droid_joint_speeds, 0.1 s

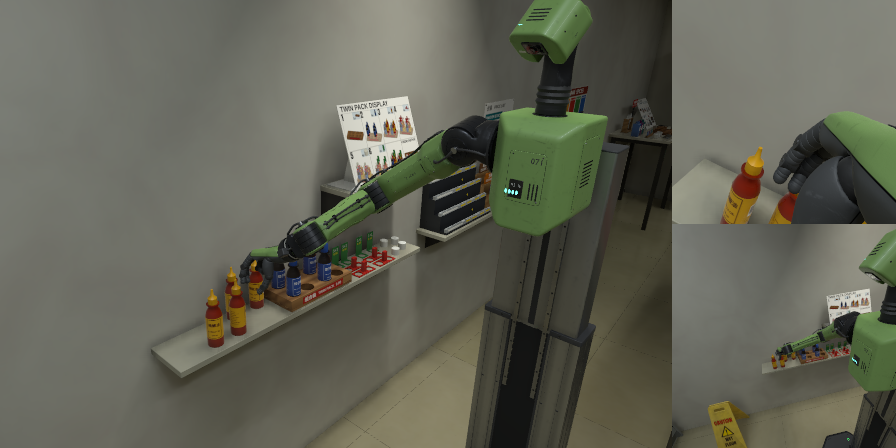R joints -12 55 100 -77 108, 415 -570 218, 29 -21 -93, 6 -97 24, 42, tips 15 18 124, 24 75 126, 6 76 126, -10 40 66. Torso joints 896. Base. Camera 1119 394 844, -68 -64 -36, -69 72 2

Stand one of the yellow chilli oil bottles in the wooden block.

[0.02, -0.06, -0.48, 0.11, 0.51, 0.56, 0.000, 0.000, 0.000, 0.000, 0.000, 0.000, 0.000, 0.000, 0.000, 0.000, 0.000, 0.000, 0.000, 0.000, 0.000, 0.00]
